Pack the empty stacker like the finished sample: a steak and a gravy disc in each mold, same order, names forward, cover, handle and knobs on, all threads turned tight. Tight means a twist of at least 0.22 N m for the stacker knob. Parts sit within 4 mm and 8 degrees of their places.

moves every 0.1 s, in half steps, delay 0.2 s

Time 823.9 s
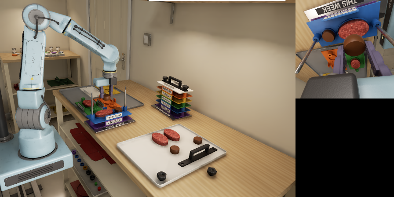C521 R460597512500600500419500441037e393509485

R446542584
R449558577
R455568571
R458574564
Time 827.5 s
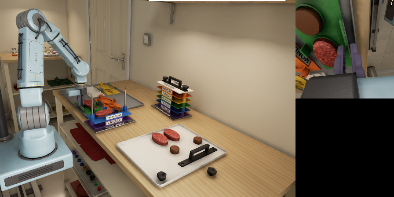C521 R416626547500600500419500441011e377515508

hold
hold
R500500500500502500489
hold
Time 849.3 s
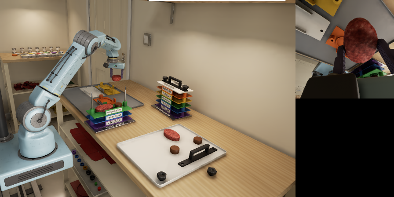C521 R451599603500600500600500495057e431535523

R450548583502456500500
R450548583502456500500
R452548581500456500500
R454546579500456500500
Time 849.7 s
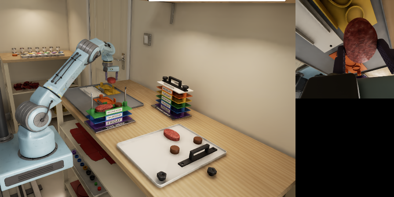C521 R440610621500600500596500528057e429548539

R459540568502462500500
R469530551502472500500
R483516528
R495506511500496500500
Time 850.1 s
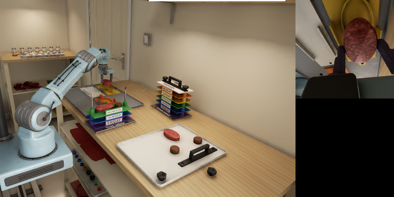C521 R430619636500600500583500555057e421564554

hold
hold
R502520502
R506540501
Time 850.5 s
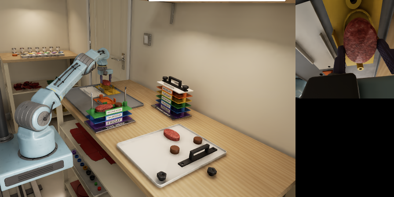C521 R429620639500600500581500559057e418569558

R504542502
R502528500500500500510
R500514500502498500506
hold
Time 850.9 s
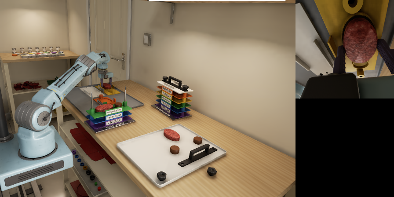C521 R430627639500600500581500559057e419572559

R500498498500500500500
hold
R500500500
hold
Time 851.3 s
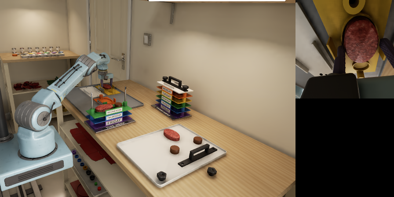C521 R430628639500600500581500559063e420571558

hold
R498464500
R499434494500502500500
R515440466500516498500e519450466
R538468438500530498487
R552478418500538500500
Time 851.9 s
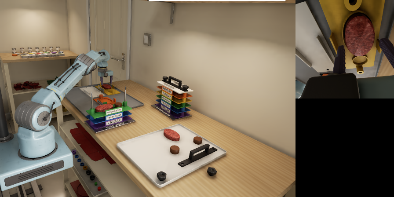C521 R430621638500600500581500559063e419569558

R551476410500542500500
R555476406500544500500
R557474404500546500500
R557474404498546500500
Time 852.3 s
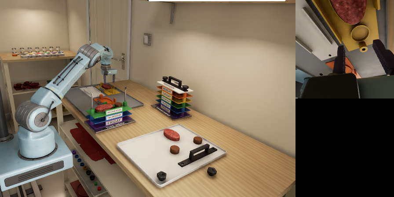C521 R439615623500600500594500535050e429553543

R557476406498546500500
R557476408500544500500
R557476406500546500500e511456427
R555476406498546500500
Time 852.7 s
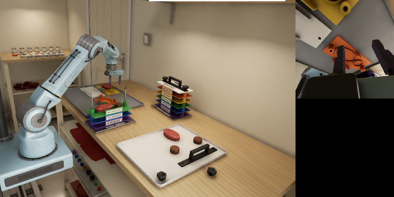C521 R452610602500600500600500501050e434539525

R559476406498546500500
R557474406500544500500
R555476408500542500500
R555478408498544500500
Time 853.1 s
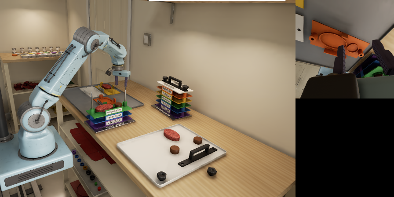C521 R465605581500600500594500467050e435530510

R557478406498546500500
R557478406500546500500
R557480406500544500500
R557486406500544500500
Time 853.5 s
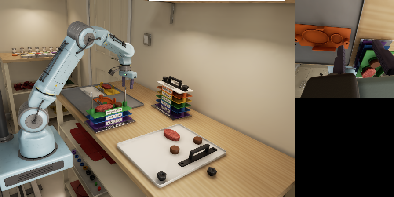C521 R477600561500600500578500437050e432524498

R557492406498546500500
R557496406498546500500
R559500406500546500500e515500464
R559504404500546500500
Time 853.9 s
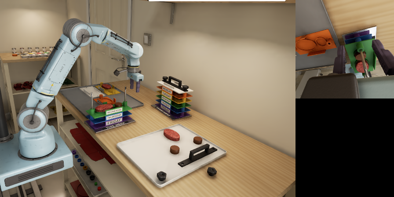C521 R489596540500600500552500415050e431521489

R557506404500546500500
R557510404500546500500
R559516404500546500500
R557526408498544500500
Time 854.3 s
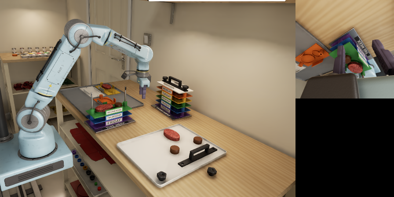C521 R502597520500600500520500402050e434521482

R555532410498544500500
R555536410500544500500
R553538410500542500500
R553540410500542500500
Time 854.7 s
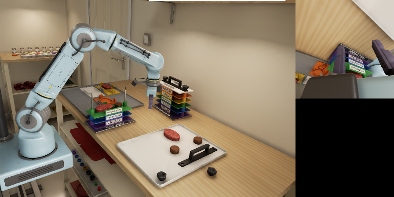C521 R515602500500600500485500401050e441525478

R554540412500542500500
R553540410500544500500e547542465
R553542408498544500500
R553540410498542498500
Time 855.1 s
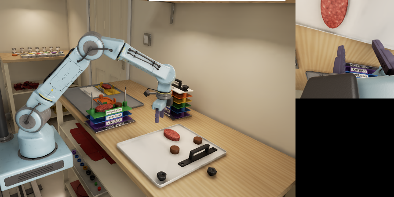C521 R527610480500600500455500411050e451532472

R554540412500542498500
R546536421500538500500
R536528438500530500500
R523516466500518500500
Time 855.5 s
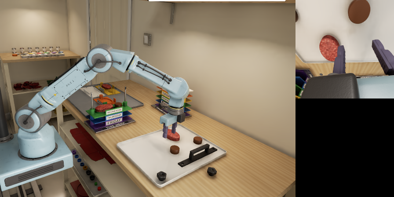C521 R538619461500600500429500430050e461543465

hold
hold
hold
hold
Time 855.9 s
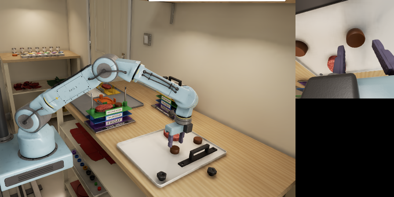C521 R544623452499600500419500441050e467549462

hold
R498516500
R496530498
R496532498
R496522496
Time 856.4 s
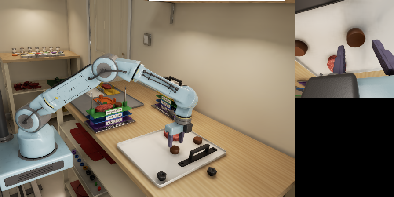C521 R544624452500600500419500441050e467549462

R498514498
hold
R500500500
R500500500500500500483
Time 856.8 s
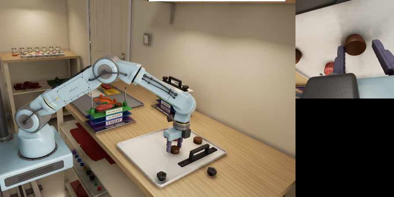C521 R543629452500600500419500441050e467551462

hold
R500500500
hold
hold
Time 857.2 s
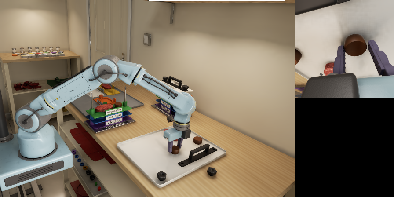C521 R543629452500600500419500441038e467551462

R500500500500500500492
hold
hold
hold
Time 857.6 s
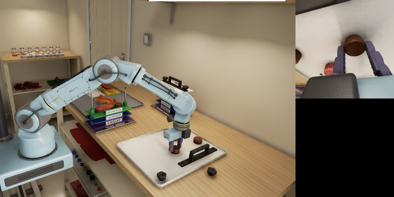C521 R543629452500600500419500441037e467551462

hold
R500480500
R500460500
R500454500
R500460500
R500478500
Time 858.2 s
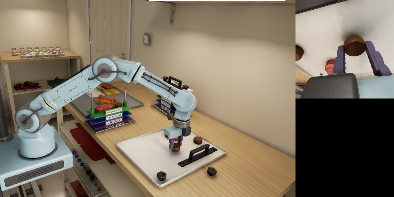C521 R543625452500600500419500441037e466549462

R500492500
R500500500
hold
R497498506
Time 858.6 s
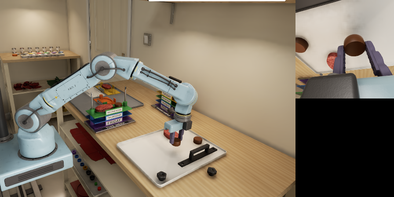C521 R543620452500600500419500441037e465548462

R485490532
R470478563
R458470585e460450538
R453470591e458450538
